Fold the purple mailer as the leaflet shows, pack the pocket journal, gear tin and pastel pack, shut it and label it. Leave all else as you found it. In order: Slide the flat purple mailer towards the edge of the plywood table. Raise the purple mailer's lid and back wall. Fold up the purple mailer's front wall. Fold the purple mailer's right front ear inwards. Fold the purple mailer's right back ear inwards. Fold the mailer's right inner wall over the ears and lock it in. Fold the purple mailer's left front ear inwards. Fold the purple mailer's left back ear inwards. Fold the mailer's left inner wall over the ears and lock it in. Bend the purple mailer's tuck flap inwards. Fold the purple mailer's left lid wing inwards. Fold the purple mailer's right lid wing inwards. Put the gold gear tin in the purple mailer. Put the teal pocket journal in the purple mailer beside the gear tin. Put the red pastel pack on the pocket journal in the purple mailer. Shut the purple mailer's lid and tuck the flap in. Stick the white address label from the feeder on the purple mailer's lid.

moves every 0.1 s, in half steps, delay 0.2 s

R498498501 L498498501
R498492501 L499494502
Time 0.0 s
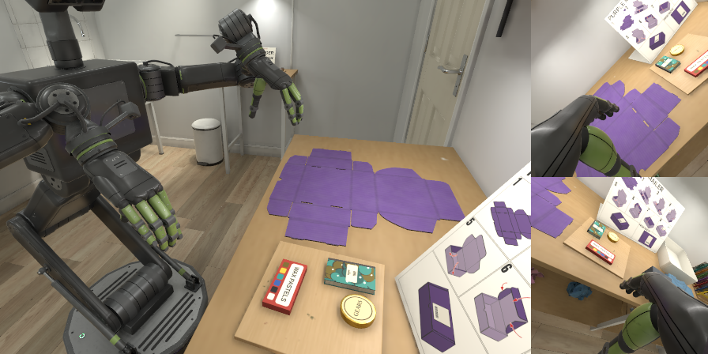C529 R447584355499600500590501456096t515488623i521606624m504606625r487607622l472604602e370554316 L503561433499600500410499544096t515512623i521394624m504394625r487393622l472396602e485547512

R498480501e500484500 L499482502e500484500
R499466502e500466500 L499464502e500466500
R501454502e502454499 L498452501e500454500
R499450502e502458501 L498452501e501458498
R498450501e502460501 L498450501e501458496
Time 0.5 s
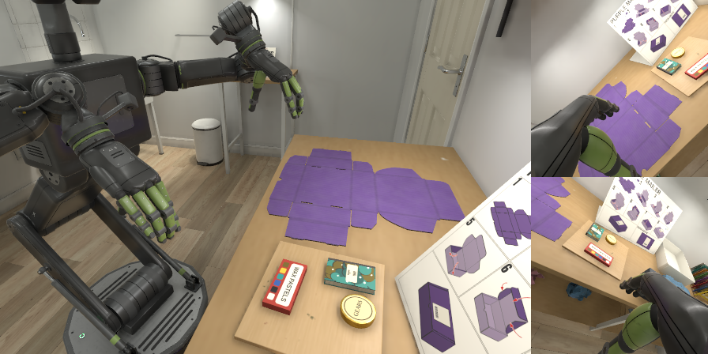C529 R447577355499600500590501456096t515488623i521606624m504606625r487607622l472604602e370547316 L503554433499600500410500544096t515512623i521394624m504394625r487393622l472396602e485541512

R498454501e500458500 L498452501e502456499
R498456501e500456500 L498454501e500456500
R499458502e500458500 L499460502e500460500
R499458502e500460500 L499460502e501460502
R499464502e498462501 L499464502e499462502
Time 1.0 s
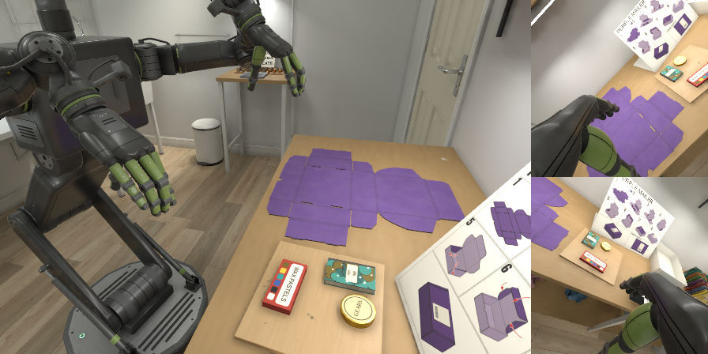C529 R447565355499600500590501455096t515488623i521606624m504606625r487607622l472604602e371536316 L503541433499600500410499544096t515512623i521394624m504394625r487393622l472396602e485529511

R498478501e498472501 L498478501e499472504
Le500490500
hold
hold
hold
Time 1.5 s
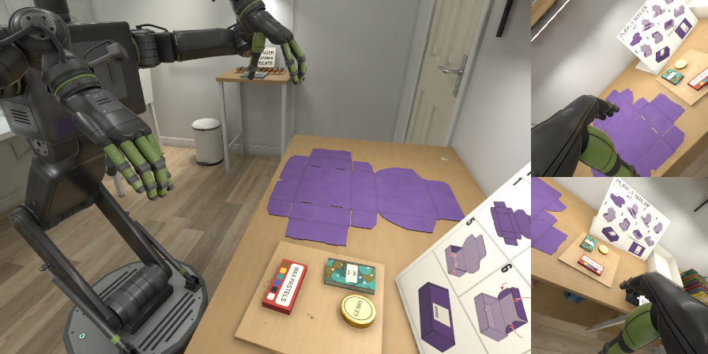C529 R447560355499600500590501456096t515488623i521606624m504606625r487607622l472604602e370530316 L503537433499600500410499544096t515512623i521394624m504394625r487393622l472396602e485523512

hold
L499496502 B501503502
B502512508
B504525516
B507538525
B509548532
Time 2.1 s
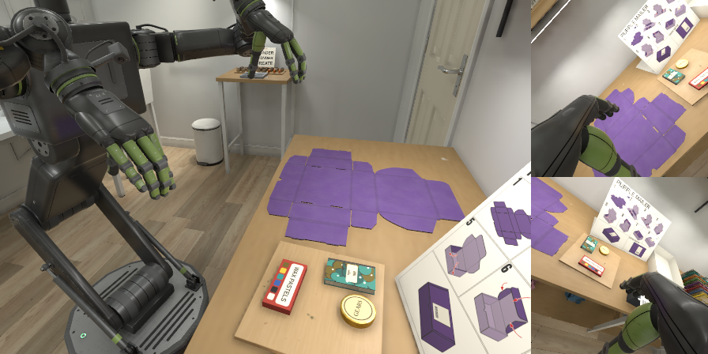C529 R450560358500600501590501457096t515488623i521606624m504606625r487607622l472604602e377530320 L505536436500600500410499543096t515512623i521394624m504394625r487393622l472396602e486523519

B509554535
B509555536
B508552534
B507545530
B506536524
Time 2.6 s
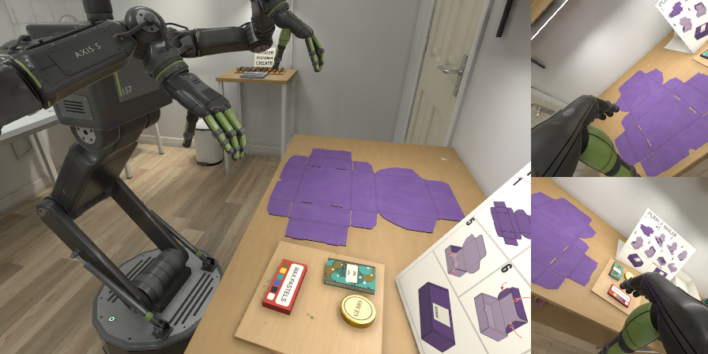C529 R478560394499600500595501469096t515488623i521606624m504606625r487607622l472604602e410530345 L523537478499600499405499531096t515512623i521394624m504394625r487393622l472396602e492523557

B504524516
B502510507
hold
hold
hold
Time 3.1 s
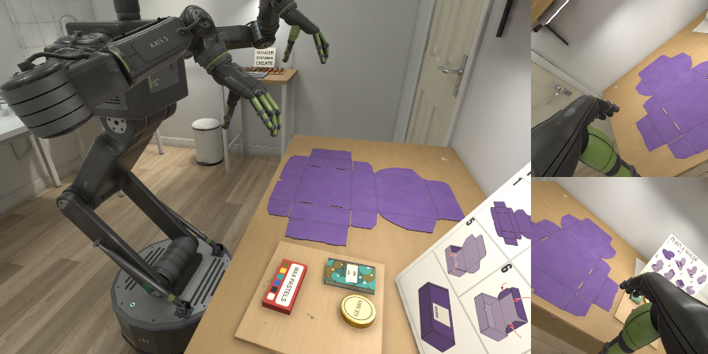C529 R489560412499600500597501475096t515488623i521606624m504606625r487607622l472604602e421530356 L528537500499600499403499525096t515512623i521394624m504394625r487393622l472396602e493523572

hold
hold
hold
hold
hold
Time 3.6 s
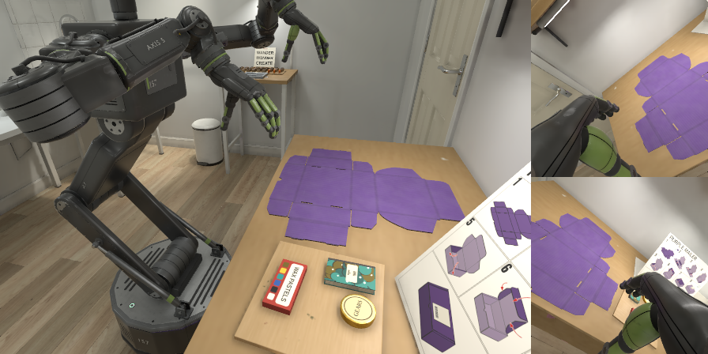C529 R489560411499600500597501475096t515488623i521606624m504606625r487607622l472604602e422530356 L528537498499600499403499525096t515512623i521394624m504394625r487393622l472396602e493523572

E499501
E484508
E458521
E434534
E426538
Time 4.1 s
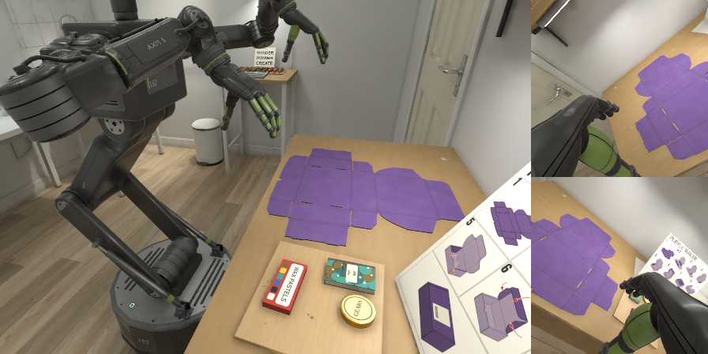C529 R489560411499600500597501475096t515488623i521606624m504606625r487607622l472604602e422530356 L528537498499600499403499525096t515512623i521394624m504394625r487393622l472396602e493523572

E441530
hold
hold
hold
hold
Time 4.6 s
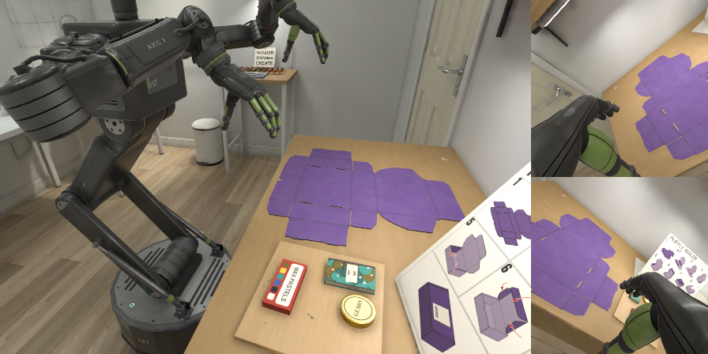C529 R489560411499600500597501475096t515488623i521606624m504606625r487607622l472604602e422530356 L528537498499600499403499525096t515512623i521394624m504394625r487393622l472396602e493523572

hold
hold
R504502498t500501500i500499500m500499500r500499500l500499500 L503504501t500499500i500501500m500501500r500501500l500501500
R531520491495500504500t500503501i500498501r500495500l500497502 L523534497507500501500t500497501i500502501r500505500l500503502
R561542481489498509500t500513503i500494502m500496500r500494500l500496502 L546568491514500503500t500485503i500508502m500506500r500508500l500505503
R577552476485498511500t500508501i500492501m500495500l500498501 L557584487516502502500t500492501i500508501m500505500r500505500l500502501
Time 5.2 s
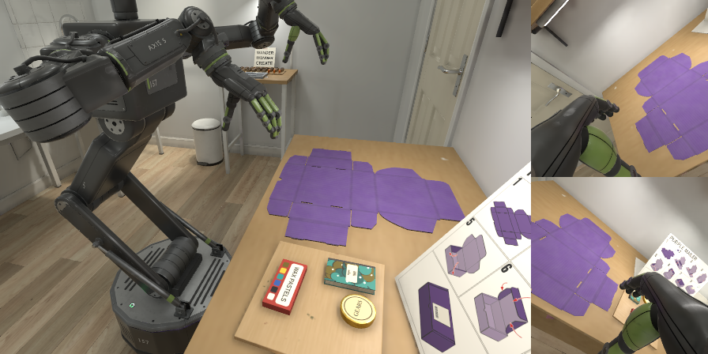C529 R492562410498600499597502475096t515489623i521604625m504606625r488605622l472603603e423531357 L530540498499600502403499525096t515511623i521396625m504394625r488395622l472397603e494524571

R577552476487498510500i500488500m500490500r500491500l500495503 L558584488516502502500i500511500m500510500r500505500l500505503
R575550477486498508500t500501499m500489500r500495500l500495502 L556582489516502502500t500500499i500503499m500505500r500505500l500504502
R572550476486500508500t500507499i500495499m500491500r500491500l500495502 L554582488515502500500t500493499i500507499m500510500r500510500l500505502
R572548476486500508500t500506500i500495500m500495500r500495500l501493503e552510536 L554582488515502500500t500491500i500505500m500505500r500505500l501505502
R576550474486498508500t500509500i500494500m500490500r500490500l501489503e554506540 L555584487516502502500t500491500i500506500m500510500r500509500l501507502
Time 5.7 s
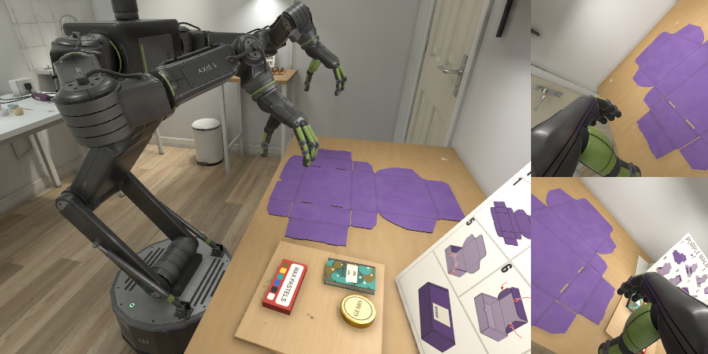C529 R513577402488598487597509476077t515500624i521591625m504593625r488594622l472595606e437536365 L546563495496598518404491526078t515500625i521407625m504405625r488406622l472404607e497533562

R576550474486498508500t500505500i500494500m500495500r500495500 L556584489516500502500i500506500m500505500r500505500l500509502e511518450
R576550474486498508500t500510500i500494500m500491500r500491500l500493501 L556584489517500499500t500491500i500511500m500510500r500510500
R575548477486498508500t500509500i500494500m500495500r500495500l500496500 L555582487517502499500t500496500i500503500m500501500r500506500l500505500
R573550478486498508500t500509500i500495500m500490500r500490500l500496500 L554582488515502500500t500487499i500506500m500504500r500506500l500504500
R559552481487498505500t500503500i500495500m500495500r500495500l500497500 L544576490511502500500t500497500i500505500m500505500r500505500l500504500
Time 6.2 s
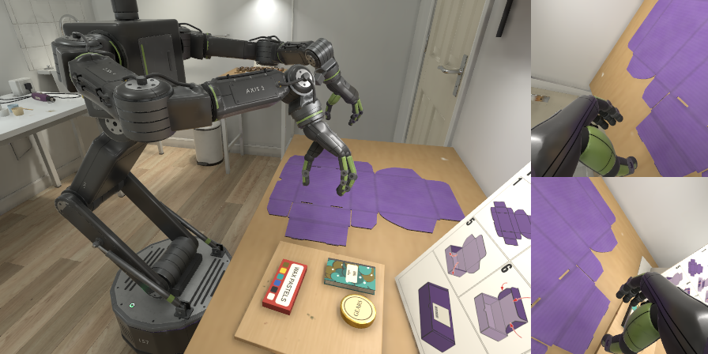C529 R534592395478594474596516476054t515513624i521582625m504582625r488582622l473583610e452539378 L562588493494594534404485525054t515488625i521420625m504417625r488418622l472416609e500539547

R542556487491498504500t500503500i500495500m500495500r500495500l500497500 L532574493509502501500t500497500i500505500m500505500r500505500l500504500
R523560492t500501500i500499500m500499500l500496500 L516572496t500499500i500504500m500505500r500505500l500504500
R507560497t500510498i500496499m500497499r500498500 L504564498501500497500t500499500i500501500m500501500r500503500l500503500
R497538499t500502500i500498500m500499500 L498536501t501489498i500506499m500503499l500502500
R498510501499500498500t500506499i500496500m500497500 Lt500499500i500501500m500503500
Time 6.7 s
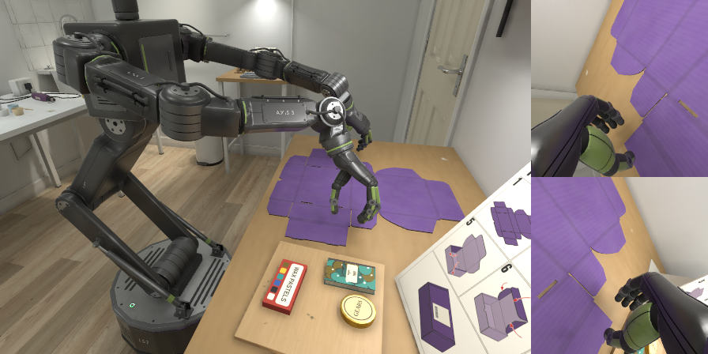C529 R544608391474591468595518476041t515519624i521576625m504575625r488575622l473577609e460545391 L570608492493591541405482525043t515482624i521425625m504422625r488425622l472422609e499547535

R498496501t500497501i500500501m500500501 Lt500494499i500504499
Lt499504501i500498501
Rm500501500
hold
R496496502 L496496502i500499500
R496494502 Lt500501500
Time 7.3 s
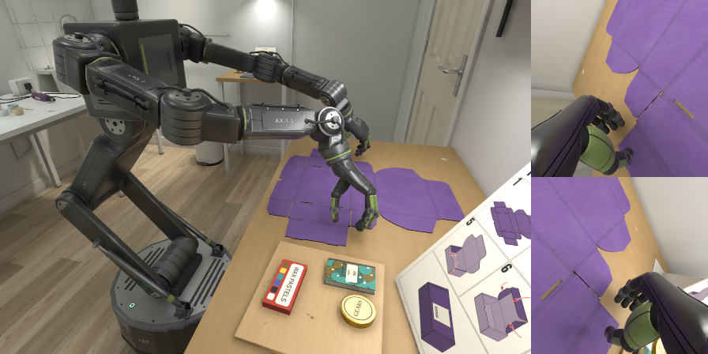C529 R544610391475591468595517476040t515520625i521574626m504574625r488575622l473577609e460546391 L570610492494591541405483525039t515480624i521426626m504425625r488425622l472423609e498548535

L496496502
hold
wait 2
R498506501 L498504501
R498512501 L498510501
R496510502 L496508502
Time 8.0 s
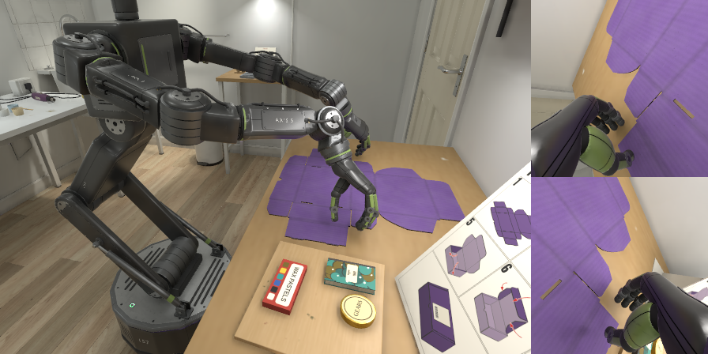C529 R544609391475591468595517476040t515520625i521574626m504574625r488575622l473577609e460546391 L569610492494591540405483525040t515481624i521426626m504425625r488425622l472423609e498548535

L496504500
hold
R498498501 L498498501
hold
hold
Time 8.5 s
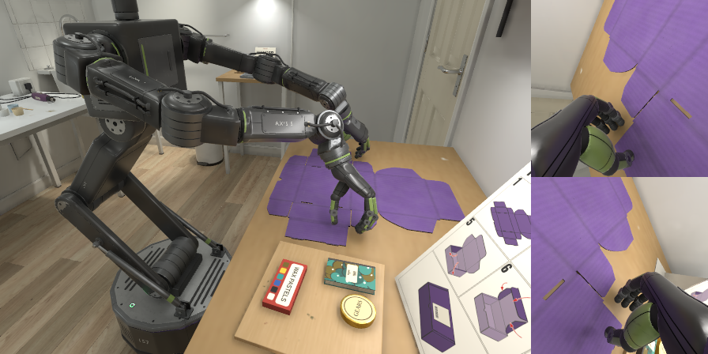C529 R544612392475591468595517476040t515520625i521574626m504574625r488575622l473577609e460547392 L569612492494591541405483525040t515481624i521426626m504425625r488425622l472423609e498549535

R473500509 L473498509
R449500517 L449500517
R435500521 L437500525
R430498525 L431498527
R431498527e471502467 L431498527e491502556
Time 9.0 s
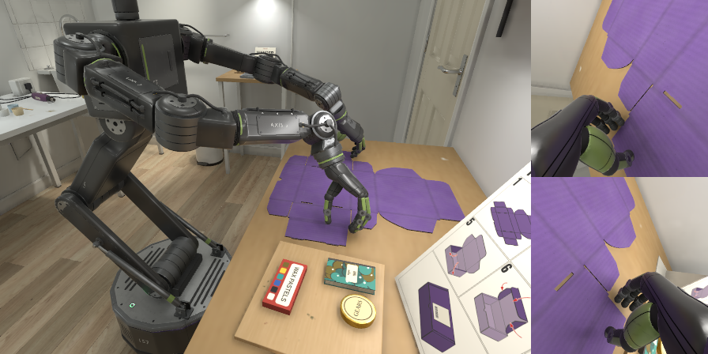C529 R537612394475591468595517476040t515520625i521574626m504574625r488575622l473577609e454548384 L563612494494591540405483525040t515481624i521425626m504425625r488425622l472423609e497551544

R433500526e475500472 L433498526
R432500524e476502475 L433498526
R430500525 L431500527
R431500527 L431500527
R437494526 L441492525
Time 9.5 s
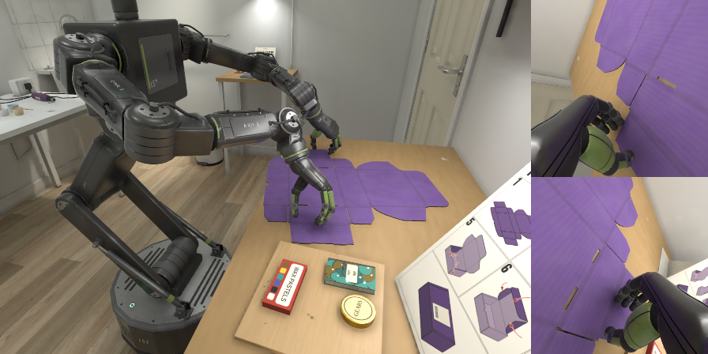C529 R518612401476591468596517476040t515520625i521574626m504574625r488575622l473577609e445549375 L544612501495591540405483525040t515481624i521425626m504425625r488425622l472423609e494552560

R465458521 L477462516498502501500
R494424522500500500500t500496500i500503500m500503500r500503500l500503500 L517434508494508500500t500504500i500497500m500496500r500496500l500496500
R489438557507494486500e509482501 L533450510477530497500
R470474598514486470500t500495500i500505500m500505500r500505500l500505500e499508503 L533480516459554491500t500505500i500495500m500495500r500495500l500495500e453482598
R458496616514484466500t500496500m500504500r500504500l500504500e500528511 L530500524451566488500t500505500i500495500m500496500r500495500l500496500e434498606
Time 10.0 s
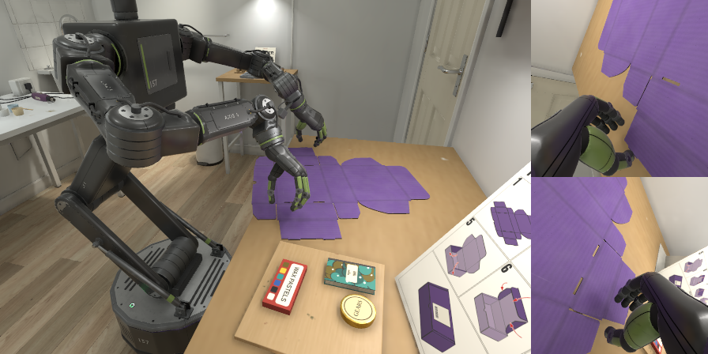C529 R508602408478592468596515476043t515518625i521576626m504576625r488576622l473578610e444547372 L538603505497593536406485531044t515482624i521424626m504423625r488423622l472421609e490548571

R458500616515486468500i500503500m500504500r500504500l500504500 L534504525451566486500e437504583
R467504592514490477500t500496500i500504500m500504500r500504500l500504500 L534506523458552487500t500506500i500494500m500494500r500494500l500495500e456504551
R478504561510492483500 L529504516470536491500e478498525
R481504547507494486500t500497500 L522504510477528492500
R479504548505494487500 L519504509478526494500m500499500
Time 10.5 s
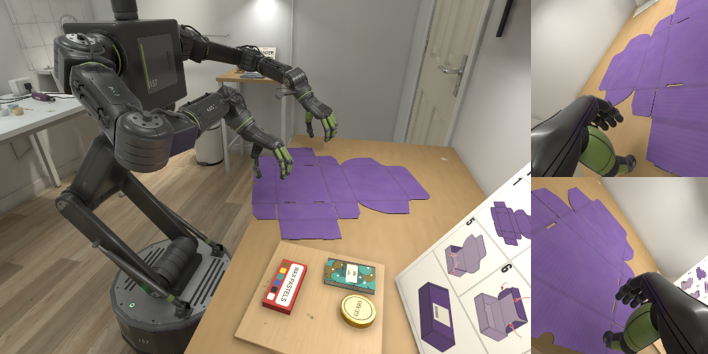C529 R500601437507598480599490488055t515512625i521582626m504582625r488583622l473585610e445554377 L547604510515599493436515575058t514490624i521416626m504416625r488416622l472413609e478548589

R480502550505492487500t500496500i500503500m500504500r500504500l500503500 L521504513478528494500t501504500i500496500m500496500r500496500l500496499
R478502555507492486500 L521504513477532492500e493560479
R477502558508492483500 L523504512475534491500e495576463
R477504560508492483500 L523506512473536492500e507570445
R474504567509492481500t500497500i500504500m500503500r500503500l500503499 L521504508477532492500t500501500
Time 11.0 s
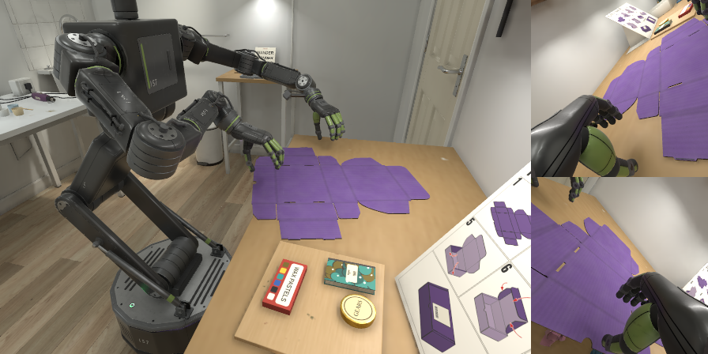C529 R495602451522597487597477494063t515508625i521585626m504586625r488587622l472589609e448562384 L554605512516594468460535584068t515495624i521411626m504411625r488411622l472408608e476559586

R466506588511490476500e514544559 L510500502487518495500
R462506594512488473500e515542565
R475502558507492482500
hold
R498500496 L499498498
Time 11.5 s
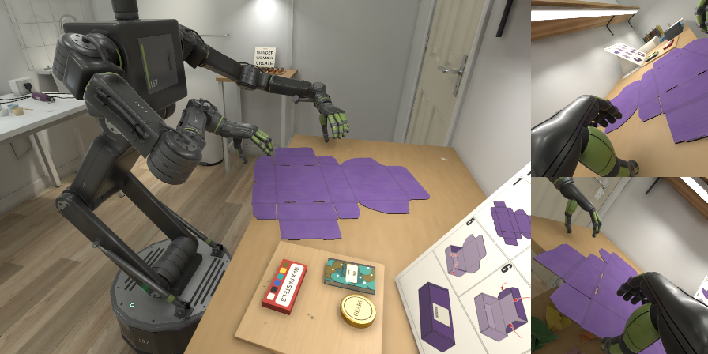C529 R488603473542591499591458499069t515505625i521589626m504589625r488590622l472592608e451571398 L557606513512587452477549584070t515496624i521411626m504411625r488410622l472408608e478565578

hold
hold
hold
R499500498
hold
hold
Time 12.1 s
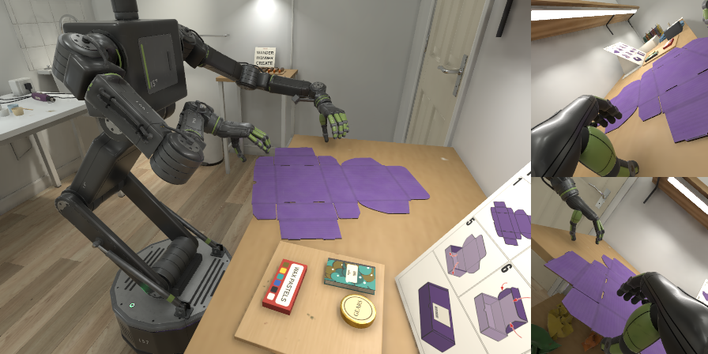C529 R488603474543590499590457499070t515505625i521589626m504589625r488590622l472592608e451571397 L557606513512587453477549584070t515496624i521411626m504411625r488410622l472408608e479565578

hold
Lt508495501i500495499m500498500
Lt536475498i502478494m500488500r500494500l500499500
Lt554450483i503464487m500467497r498478497l498495498
Lt546430464i505457476m500449485r496459487l493482490
Lt509426454i504472482m500456481r496456479l489472481
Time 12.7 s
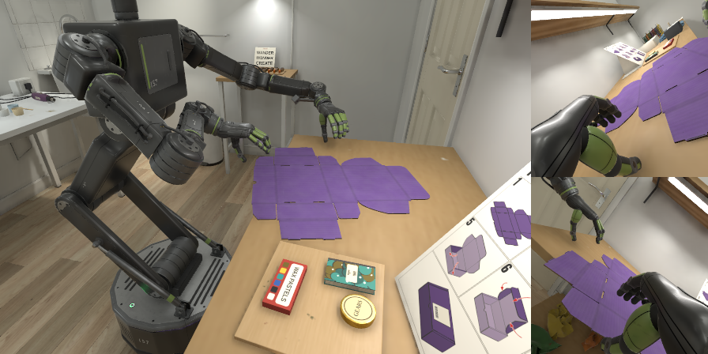C529 R488604473543590499590457499070t515505625i521589626m504589625r488590622l472592608e450571397 L557606513512587453477549584068t539483625i522397623m504403626r487406622l472408608e479565578

Lt486446464r497470481l490474479
Li501492492m500490491l494483484
Lt490492496m500494494r499495494l498495494
Lt495498500m500495495l499499498
Rt509504501i500505499m500502500 Li500499499l500499499
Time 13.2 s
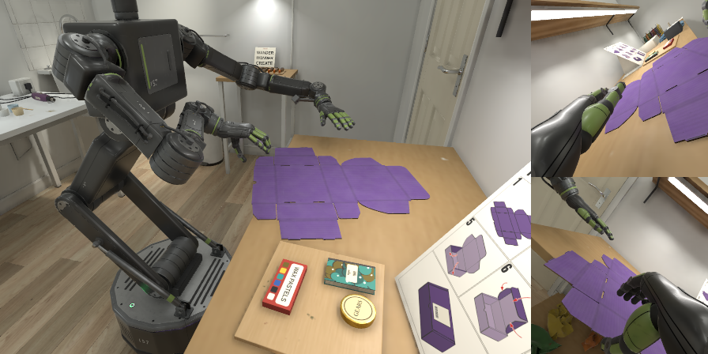C529 R488604473543590499590457499070t515505625i521589626m504589625r488590622l472592608e450571397 L557606513512587453477549584027t559397574i527359599m504351606r483357600l461377586e479565578

Rt537524497i501518496m500512500r500506500l500501500 Ll500499499
Rt554550483i504537486m500533497r498520497l497505498
Rt545570464i505542478m500551485r496541487l493518490 Ll500500499
Rt508575454i504530481m500544481r496545479l489528480 Ll500499498
Rt485554464i502514488r497531480l490527478 Ll500500499
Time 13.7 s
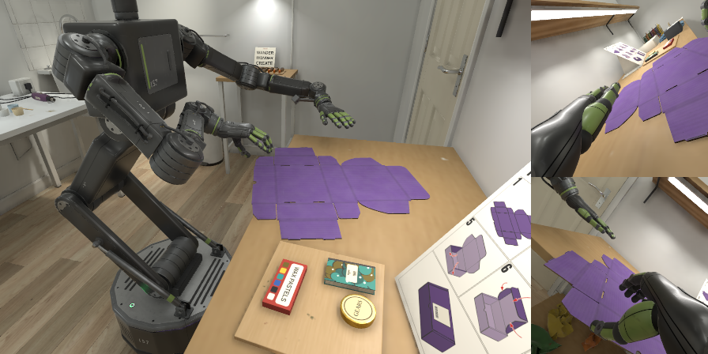C529 R488604473543590499590457499065t551526622i522609621m504604626r487598622l472592608e450571397 L557606514512587453477549584029t556396574i527356597m504347602r482355597l460377585e479565578

Rt481528482i501507493m501510491l494516485 Ll500501501
Rt489508497i501505494m501506494r499505494
Rt496502501l499503497 L497496499
R497482499t498501500m500503497l499502497 L497482499
R497462499t501500499i500501499 L497462499
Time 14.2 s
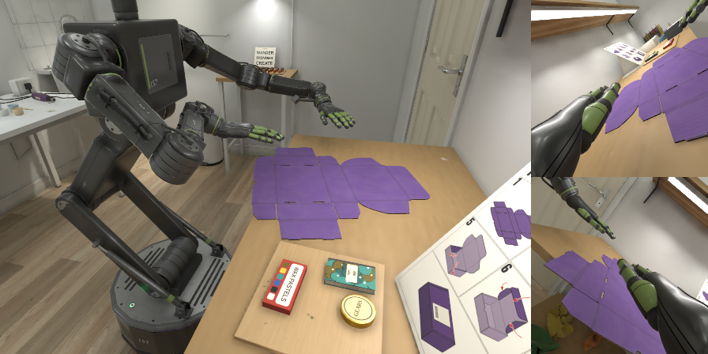C529 R488604473543590499590457499027t558603574i527641599m505650605r483643599l461621587e450571397 L557606513512587453477549584029t556396574i527356597m504347602r482355597l460377585e479565578

R497464499t500500499m500501499l500500499 L497464499
hold
Rt499500500
R497498499
hold
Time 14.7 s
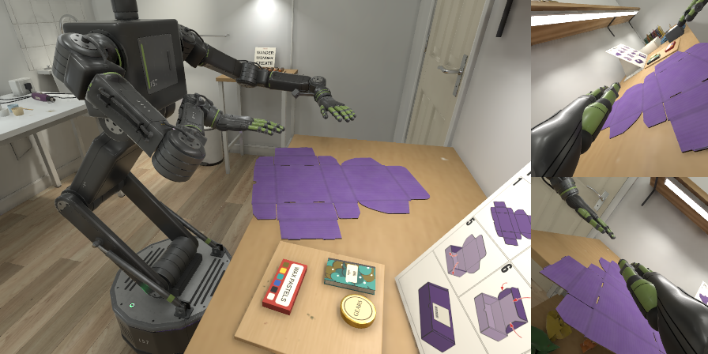C529 R488598473543590499590457499030t556603574i527644597m505653602r482645597l460623585e452570398 L557601513512587453477549584029t556396574i527356597m504347602r482355597l460378585e478563580

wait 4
Lt501500500i500501501
Lt514512507i499507507m500503504r500501501
Lt522538524i497517516m500516513r501507508l501501502
Lt508568541i496525520m500526518r503517515l503504505
Lt471587543i496525517m500538517r504524517l508511512
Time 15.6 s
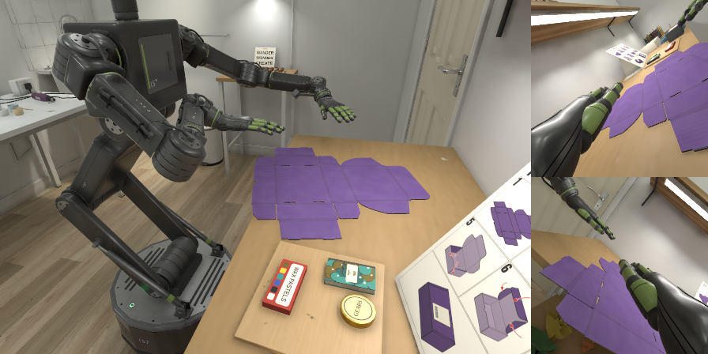C529 R488598473543590499590457499030t556604574i527644597m505653602r482645597l460623585e452570398 L557601513512587453477549584036t569409583i526364605m504352608r483357599l460378586e478563580

Lt441581526m500527510r504527515l510516514
Lt453550509i498513506m500517505r502516508l508513511
Lt471525497m500508501r501513505
Ll501503502
Lt494504499
